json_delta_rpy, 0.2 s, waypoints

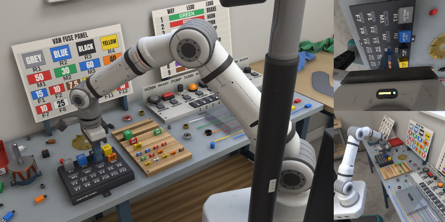R 352 505 79, -1 0 -100, 94 34 -1, 8. Camera -521 417 725, 85 -14 -50, -20 -98 -5

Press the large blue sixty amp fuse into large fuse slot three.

{"arm": {"position": {"x": 0.7, "y": -0.5, "z": -9.4}, "rotation": {"roll": -0.2, "pitch": -0.1, "yaw": 0.0}, "grip": 0.00}}
